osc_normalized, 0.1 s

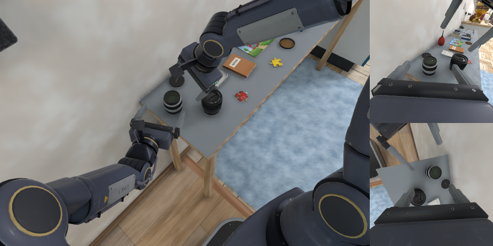R 513 -264 172, 39 7 -92, 92 -12 38, 90. L 537 -169 108, 47 -84 -26, -88 -48 0, 110. Base. Camera 193 36 710, 39 -32 -87, -72 -69 -7

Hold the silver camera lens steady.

[0.051, 0.034, -0.023, -0.062, 0.010, 0.068, -0.64, 0.010, -0.015, -0.062, 0.000, 0.000, 0.000, -1.00, 0.000, 0.000, 0.000]
